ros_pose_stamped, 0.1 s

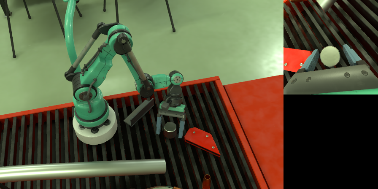R 235 -89 21, -25 -53 -81, -91 42 0, 62. Camera 106 -731 973, 5 65 -76, 98 -17 -8
pose: {position: {x: 0.2350, y: -0.0890, z: 0.0207}, orientation: {x: 0.511, y: -0.802, z: 0.167, w: 0.259}}
gripper: {position: 0.0619}

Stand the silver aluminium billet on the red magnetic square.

pose: {position: {x: 0.2360, y: -0.0890, z: 0.0207}, orientation: {x: 0.512, y: -0.802, z: 0.167, w: 0.259}}
gripper: {position: 0.0549}
